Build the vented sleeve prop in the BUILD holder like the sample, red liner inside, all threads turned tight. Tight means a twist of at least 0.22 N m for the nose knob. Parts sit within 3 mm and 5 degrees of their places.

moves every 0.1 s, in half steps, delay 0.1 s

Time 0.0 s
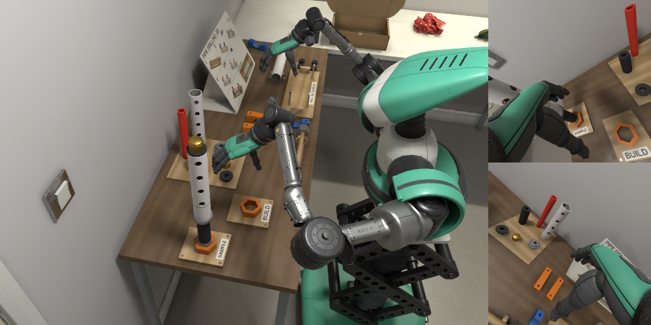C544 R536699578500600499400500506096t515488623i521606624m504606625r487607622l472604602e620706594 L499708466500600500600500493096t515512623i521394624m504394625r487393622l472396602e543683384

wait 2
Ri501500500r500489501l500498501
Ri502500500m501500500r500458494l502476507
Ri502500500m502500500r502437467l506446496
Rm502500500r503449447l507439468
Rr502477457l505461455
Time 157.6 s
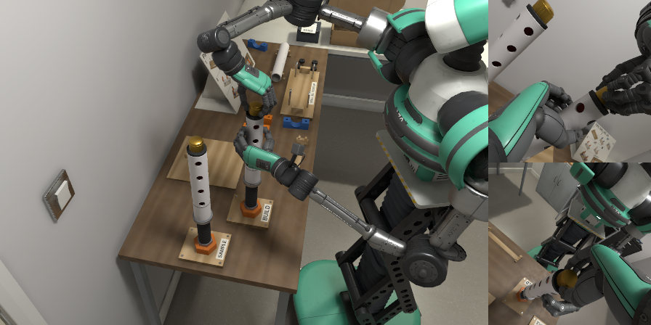C544 R512664477499600500600501490028t515525624i522568625m504567626r488562622l473564610e544618534 L510685476490500599599500510042t515486625i521429625m504428626r488428621l472431609e609703388

R503500503498608501500
R502500504498622501500e552498593
R503500501498624501500
R502500499498626501500e573496591
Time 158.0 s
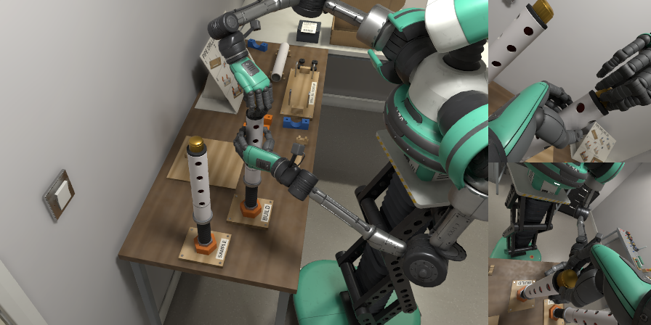C544 R512664478499600501567501426028t514525624i521568625m504567626r488561622l473563610e551618549 L510685476490500599599500510042t515486625i521429625m504428626r488428621l472431609e609703387

R502500499496624502500
R502500499496618502500
R501500497496612502500e562488550
R501500497498608501500
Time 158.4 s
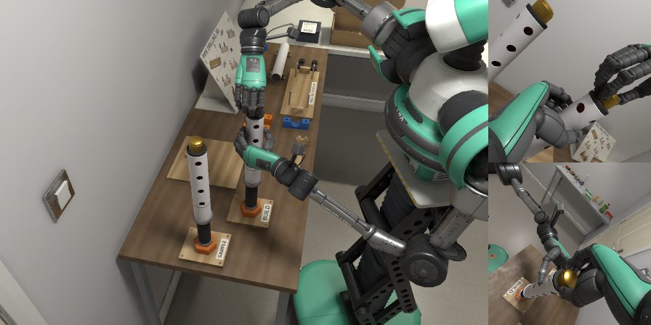C544 R512664478500600501490501401028t514525624i521568625m504568626r488561622l473563610e564618564 L510685476490500599599501510042t515486625i521429625m504428626r488428621l472431609e609703387

R501498497498604501500
R499498498498600501500 Lm500509497r500503500
R499498498499600503500
R499498498499600503500t504521494m500491497
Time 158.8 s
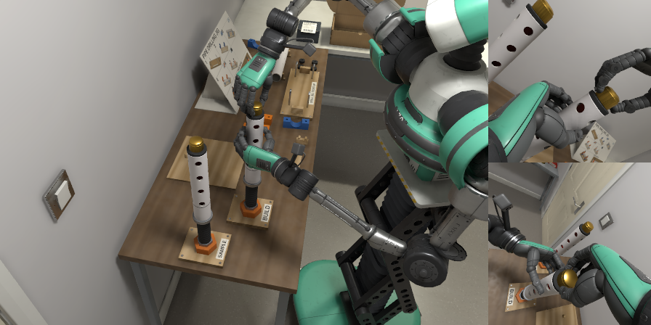C544 R512664477500600500427500432028t514525624i521568626m504568626r488561622l473563610e571614569 L510685476490500599599501510042t515486625i521429625m504428625r488428622l472431609e609703387

R497498497499606503500
R497498497500616500500
R497498497500624500500
R497498499501626502500
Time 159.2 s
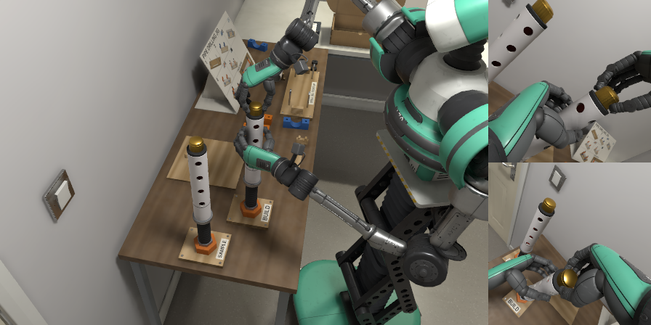C544 R512664477501600499400501501028t515525624i521569626m504567626r488561622l473563610e565606561 L510685476490500599599501510042t515486625i521429625m503428625r488428622l472431609e609703387

R497498499501626502500e448448385
R498498501500626500500e456458386
R499498503500626500500e464474394
R499498503502622499500e475476400
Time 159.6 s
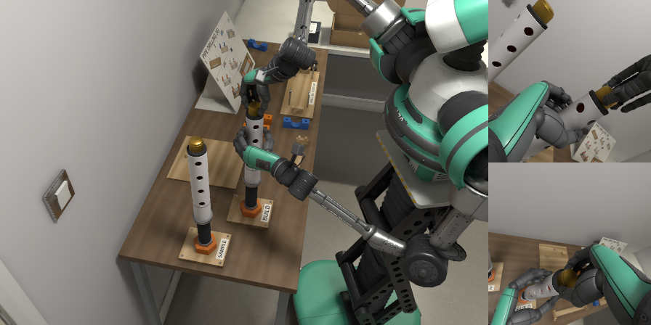C544 R511664477500600499437501577028t515525624i521569626m504567626r488561622l473563610e555597540 L510685476490500599599501510042t515485625i521429625m503428625r488428622l472431609e609703387

R499498503502590499500e491474426
R500498500502544499500
hold
hold
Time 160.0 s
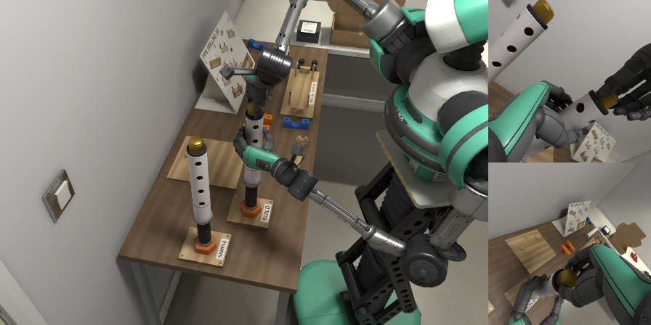C544 R511664477500600500483500599028t515525624i521569626m504567626r488561622l473563610e552593526 L510685476490500599599500510042t515485625i521429625m503428625r488428622l472431609e609703387

R501498502
hold
hold
R500498500t501514497i499492498m500494498
R501496502500498500500t500503500i500498500m500499500
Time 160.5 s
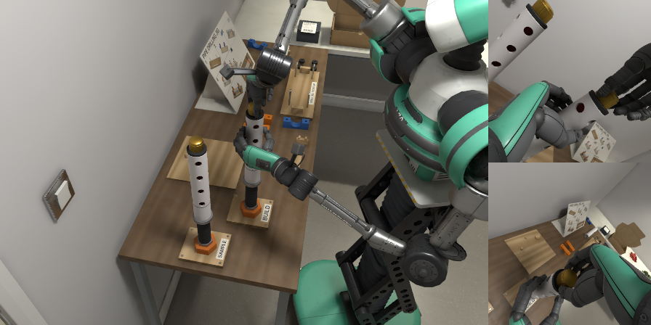C544 R511664478500600500483500598028t515525624i521569626m504567626r488561622l473563610e552593525 L510685476490500599599501510042t515485625i521429625m503428625r488428622l472431609e609703387

R501496502498496501500t500499500i500501500m500501500r500501500l500501500
R501496502498492501500t500499500i500502500m500502500r500502500l500502500
R500496500500478500500t500499500i500502500m500502500r500503500l500503500 Lr500505499
R502498499502456499500t500498500i500503500m500503500r500503500l500503500
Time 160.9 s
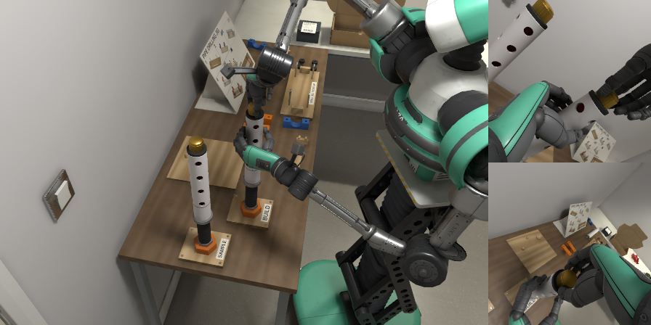C544 R511664478500600500480500598032t515522625i521570626m503569626r488562622l473564610e552593526 L510685476490500599599501510042t515485625i521429625m503428625r488428622l472431609e609703387

R501500497500422500500t500494500i500506500m500507500r500509500l500509500e523492549
R502500499500394500500t500493499m500508499r500512500l500513500
R504498500501378502500t500496499m501505499r500511500l500512500
R504498500501376502500t500499500e546528609
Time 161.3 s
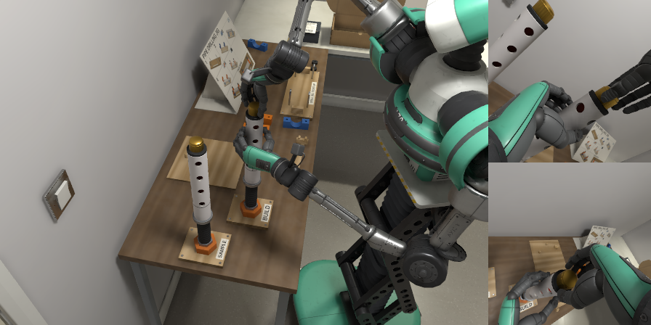C544 R511664477500600500436500577043t515517625i521575626m503575626r488571622l472573610e556592536 L510685476490500599599501510042t515485625i521429625m503428625r487428622l472431609e609703387

R504500500501376502500
R502500499502378499500
R502500499502382499500e551564591
R503500501500388500500
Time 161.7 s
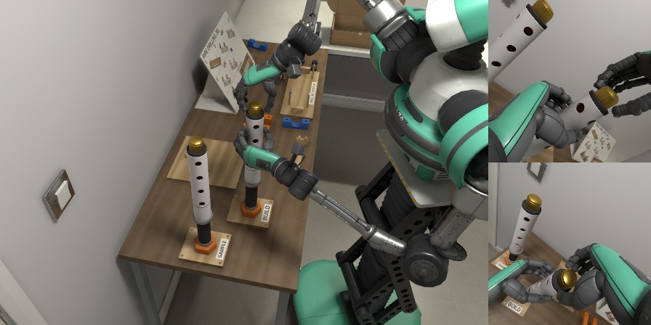C544 R512664477500600500400500501045t515516625i521576626m504577625r488577622l472580610e565601557 L510685476490500599599501510042t515485625i521429625m503428625r487428622l472431609e609703387

R503500501498394501500
R501500502500400500500
R499500503500402500500
R499502503499402498500
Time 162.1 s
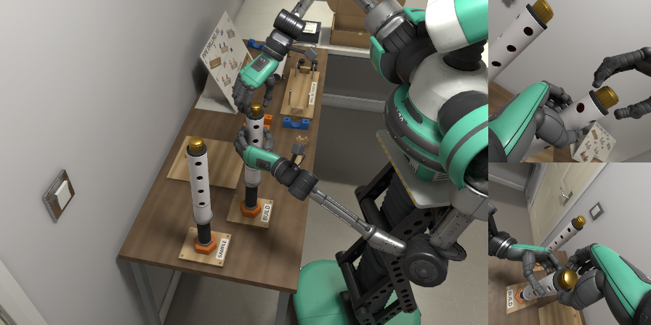C544 R513663477499600501427500432045t515516625i521576626m504577625r488577622l472580610e572612568 L510685476490500599599501510042t515485625i521429625m503428625r487428622l472431609e609703387

R501502502499400498500
R500500500501392497500
R500500500502384499500e440504451
R500500500499378498500
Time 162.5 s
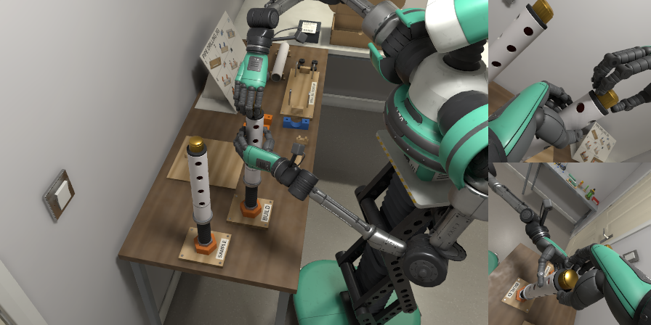C544 R513663478499600501489501401045t515516625i521576626m504577625r488577622l472580610e566617566 L510685476490500599599501510042t515485625i521429625m503428625r487428622l472431609e609703387

R500500500499376498500
R499500498502374499500e427502409
R499500498502374499500
R499500498504374498500e444494398
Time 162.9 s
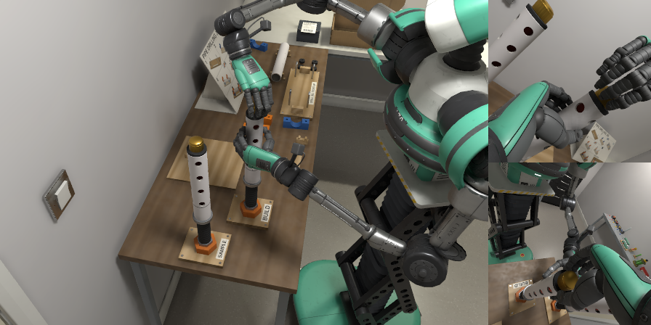C544 R512663478499600499568500426045t515516625i521576626m504577625r488577622l472580610e553618551 L510685476489500599599501511042t515485625i521429625m503428625r487428622l472431609e609703388

R500502500504378498500
R500500500504410500500
R500498500503456501500
hold
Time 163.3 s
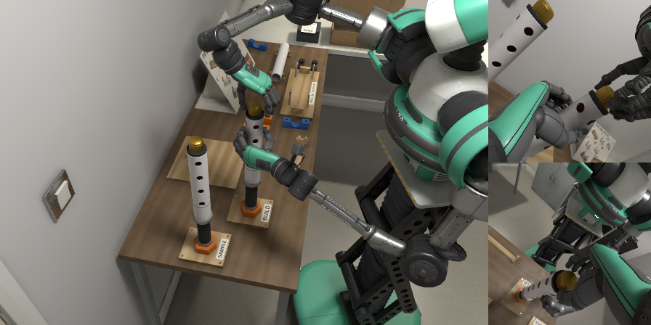C544 R512664477500600499600500497045t515516625i521577626m504577625r488577622l472580610e544617534 L510685476490500599599501510042t515485625i521429625m503428625r487428622l472431609e609703387

hold
hold
hold
hold
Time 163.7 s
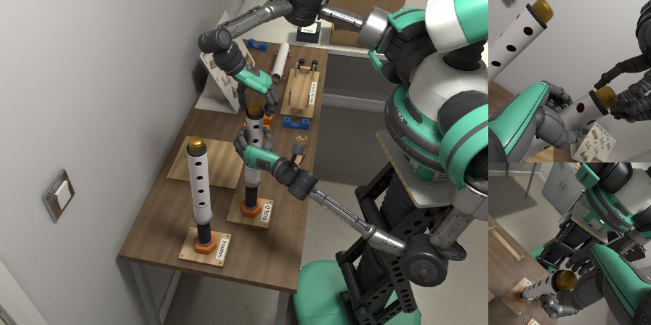C544 R512663478499600499600501502045t515516625i521576626m504577625r488577622l472580610e543617533 L510685476490500599599501510042t515485625i521429625m503428625r487428622l472431609e609703387

R500502500502500499500t500505500i500495500m500496500r500496500l500498500
R500506500t500506500i500494500m500495500r500495500l500497500
R500506500502502499500t500506500i500494500m500495500r500495500
Rt500505500i500494500m500495500r500495500l500497500
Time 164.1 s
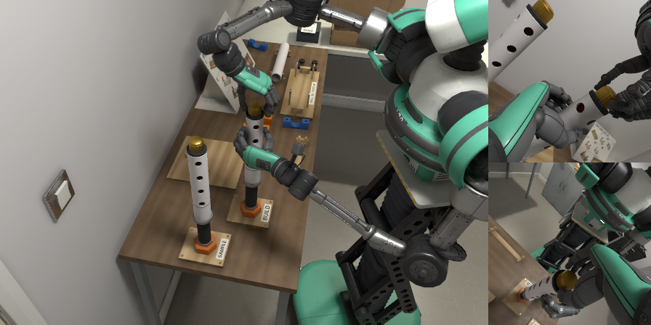C544 R512664478500600500600500502038t515520625i521573626m504574625r488574622l472578610e543618533 L510685476490500599599501510042t515485625i521429625m503428625r487428622l472431609e609703387

Rt500499500i500494500m500495500r500495500l500497500
Rt500499500i500493500m500495500r500495500l500497500
Ri500499499m500495500r500495500l500497500
Rm500495500r500495500l500496500
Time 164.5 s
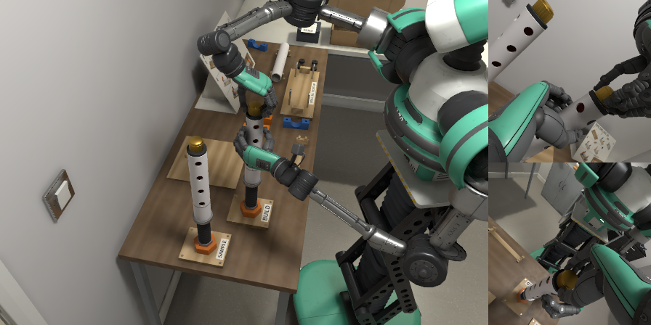C544 R512664478500600501600500501033t515520625i521567626m504568625r488568622l472575610e543618533 L510685476490500599599501510042t515485625i521429625m503428625r487428622l472431609e609703387

Rm500495500r500495500l500496500
R500500500500504500500t501517497i499489498m500497499r500495500l500492500
R500500500500522500500t502531491i499482496m500494497l500491500e505494511
R500500500500548500500t503536487i499480494m500492496
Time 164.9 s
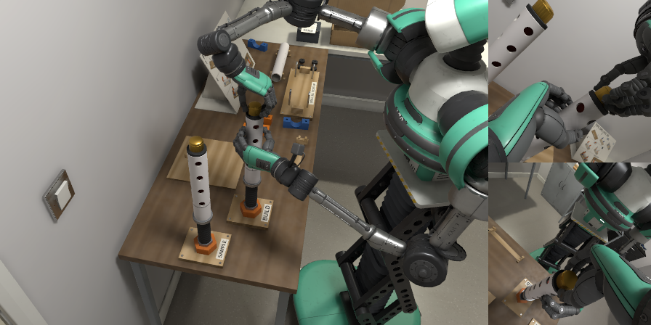C544 R512664478500600501600500500030t515521625i521566625m504565626r488562622l472569610e543618533 L510685476490500599599501510042t515485625i521429625m503428625r487428622l472431609e609703387

R501500502498576501500t504532489i499481494m500491496
R503500501498598501500e536500576
R503500501499610503500t506532489i499480493m500490496
R503500501499612503500t507536486i499478492m501489495e557496589
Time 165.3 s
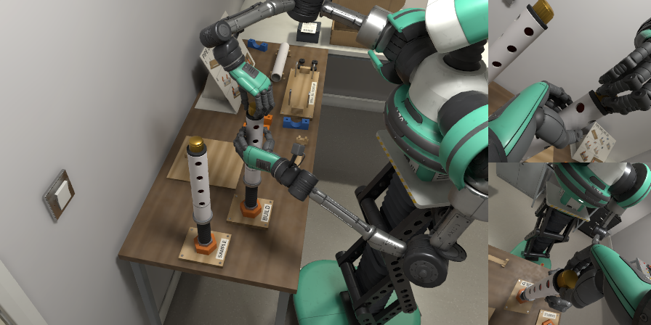C544 R512664478500600501589500454028t513523624i521566626m504566625r488560622l472562610e547617542 L510685476490500599599501510042t515486625i521429625m503428625r487428622l472431609e609703387

R502500499499612503500t507540483i499476491m501488495
R500500500498612501500
R500500500499612503500t508540483m500487495e568494569
R500500500499612503500i498475490
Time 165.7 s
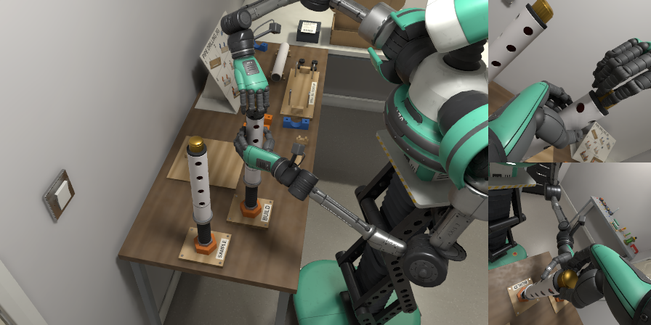C544 R512664477501600501531501405027t512524624i522566626m504567625r488560622l472562610e559617559 L510685476490500599599501510042t515486625i521429625m503428625r487428622l472431609e609703387

R501500497499606503500
R501500497499600503500e544480527
R499498498499598503500
R499498498501598502500
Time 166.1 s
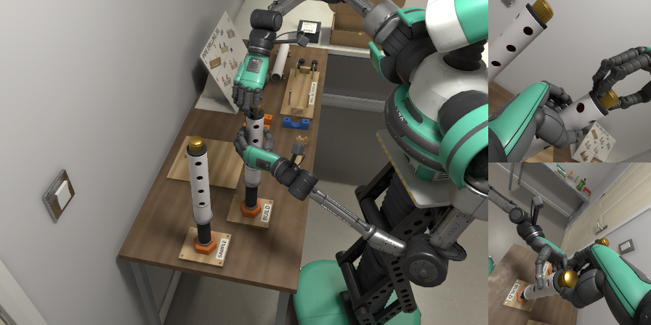C544 R512664477501600501459501409027t513524624i521566626m504567625r488560622l472562610e569615568 L510685476490500599599501510042t515486625i521429625m503428625r487428622l472431609e609703387

R499498498501600502500e495474487
R499498498501606502500t509539483
R497498499501610502500
R497498499501612502500
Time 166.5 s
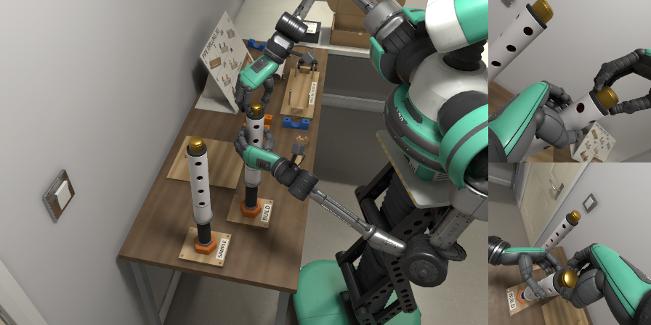C544 R512665477501600500410501457027t513524624i521566626m504567626r488560622l472562610e570609566 L510685476490500599599501510042t515486625i521429625m503428625r487428622l472431609e609703387

R497498499503612501500e447440410
R497498499503610501500
R497496499503604501500
R500498500503598501500e464464404
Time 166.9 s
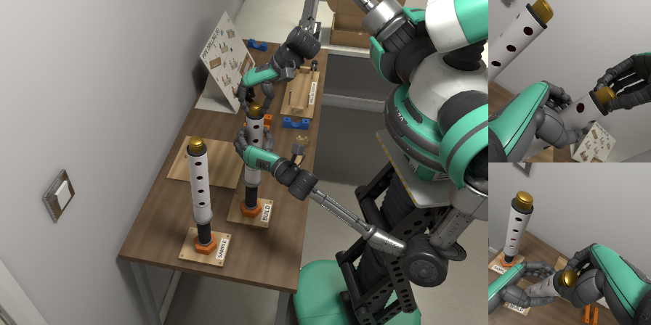C544 R511665477500600499405501532027t515525624i521566626m504567626r488560622l472562610e560599550 L510685476490500599599501510042t515486625i521429625m503428625r487428622l472431609e609703387

R501498502502590499500t507537484m501485494
R501498502502582499500e479482429
R501498502502572499500
R501498502500562500500
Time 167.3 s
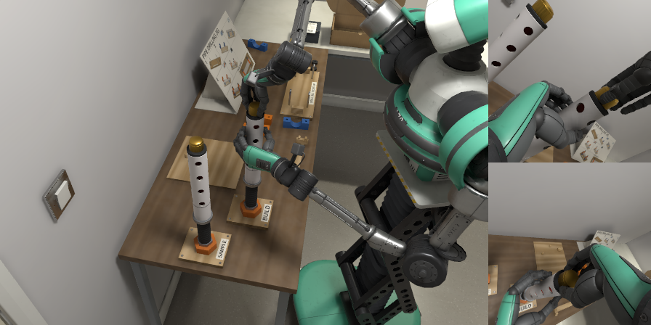C544 R511665477500600500443500582027t514525624i521566626m504568626r488560622l472562610e554594534 L510685476490500599599501510042t515486625i521429625m503428625r487428622l472431609e609703387

R501498502500552500500
R501498502500542500500
R503498501500530500500
Rt512537485m500483493
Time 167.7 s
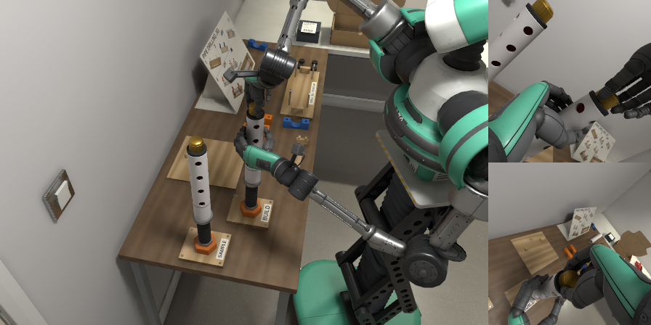C544 R511665478500600501476499597027t511525624i522565625m505569626r488560622l472562610e551595527 L510685476490500600600500510042t515486625i521429625m503428625r487428622l472431609e609703387

hold
hold
R503498501499512498500t513537484e505486487
R503498501499522498500e508478477
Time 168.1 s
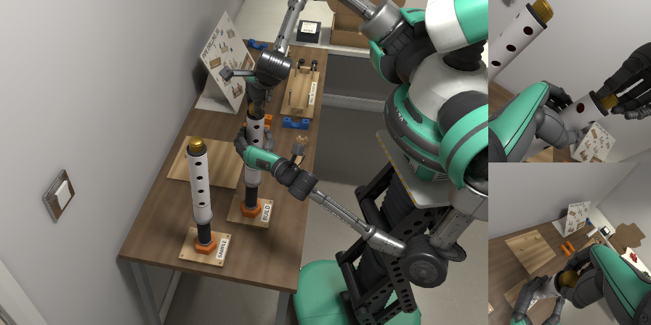C544 R511665478500600501482499598027t511525624i522565625m504569626r488560622l472562610e550595526 L511685476490500600600500510042t515486624i521429625m503428625r487428622l472431609e609703387

R502498499500526500500
R502498499500526500500
R501498502500528500500
R501498502500528500500t514537484
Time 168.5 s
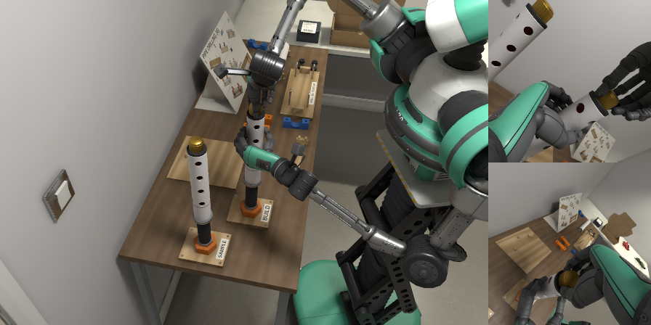C544 R511664478500600501498499600026t512525624i522565625m504569626r488560622l472562610e551593522 L511685476490500600600500510042t515486624i521429625m503429625r487428622l472431609e609703387

hold
R503498501498508501500
hold
hold
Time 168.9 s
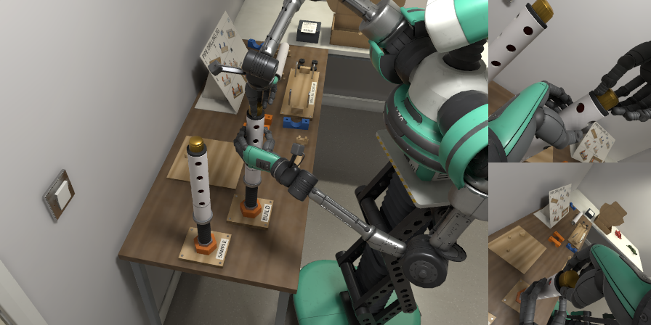C544 R511665478500600501510499600026t512525624i522564625m504569626r488560622l472562610e550594521 L511685476491500600600500509042t515486624i521429625m503429625r487428622l472431609e609703387

Rt511529490i498482493m500487495 Lt501474495i499512497m501507498r501503499l501502500
Rt504510498i499494498m500495498 Lt500491499i500504499m500502499r500501500l500501500
Rt499500500i500501500m500501500r500501500l500501500 Lt500501500i500499500m500499500r500499500l500499500
Rt500499500i500501500r500502500l500502500 Lt500501500m500498500r500498500l500498500
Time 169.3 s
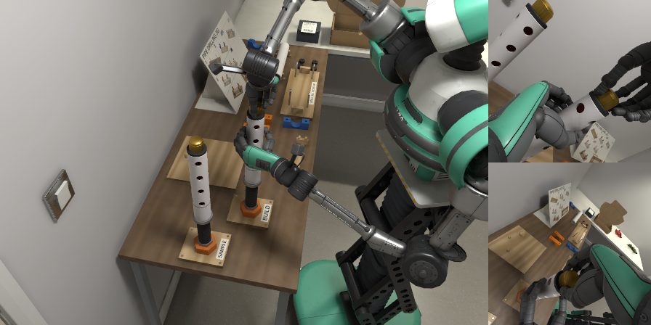C544 R511664478500600501510499599028t512524624i523565625m503569626r488560622l472562610e550594521 L510685476490500600600500510044t515488624i521429625m504428625r488428622l473431609e609703386

Rt500499500i500502500m500502500r500503500l500503500 L500500500t500501500i500498500m500498500r500498500l500497500
R500498500t501498500i500502500m500502500r500503500l500503500 Lt500501500i500497500m500497500r500497500l500497500
Rt501495500i499506500m500505500r500507500l500507500 Lt500503500i500493500m500493500r500493500l500493500
Rt502491500i499512500m500509500r500515500l499516500 Lt500507500i500488500m500489500r500488500l500484500
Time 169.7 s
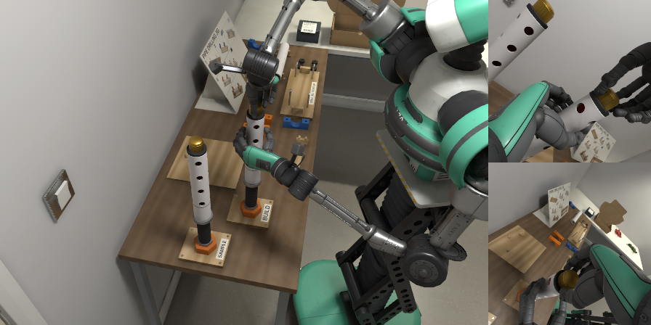C544 R511664478500600500511500599033t512522624i523568626m503572626r488563622l472565610e550594521 L510685476490500599599500510049t515490624i521426625m504425625r488425622l473428609e609703387

Rt502491500i499512499m501509499r500516500l500514500 Lt500510500i500485500m500485500r500485500l500484500
Rt502495500m501505499r500512500l501511499 Li500487500m500488500r500487500l500488499
Ri499502500 Lt500503500l500492498
hold
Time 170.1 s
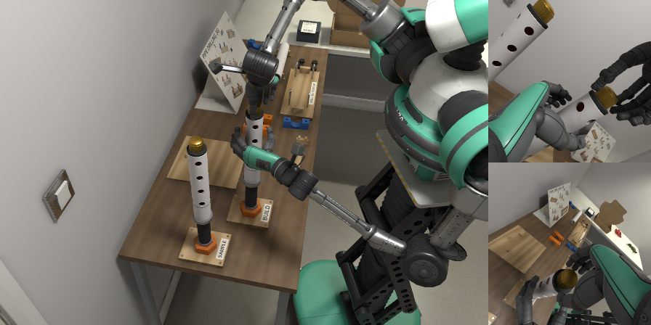C544 R511664478500600500511500599053t515513624i522581625m504580625r488580622l472581609e550594521 L510685476490500599599500510075t515499625i521409626m504409626r488408622l473410609e609703387

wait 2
R500498500
L501500497
R500494500 L501500493
R502476499e513478490 L503500475
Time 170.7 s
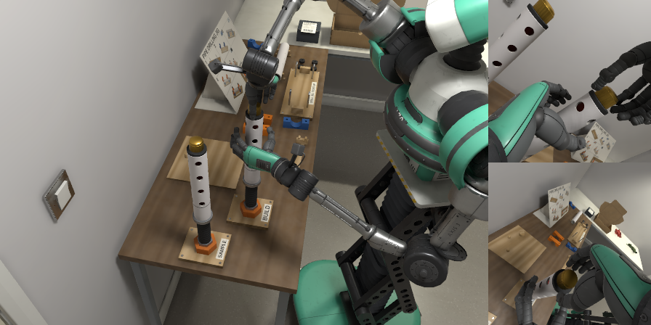C544 R511664478500600500511500599052t515513624i521580626m504580625r488581622l473583609e550594521 L510685476490500599599500510076t515499625i521408625m504408625r488407622l473406607e609703387

R502456499e524464485 L506500452
R502436499e526462489 L508500427
R501426497e528464490 L510498416
R501430497e529462486 L508498425e507468419
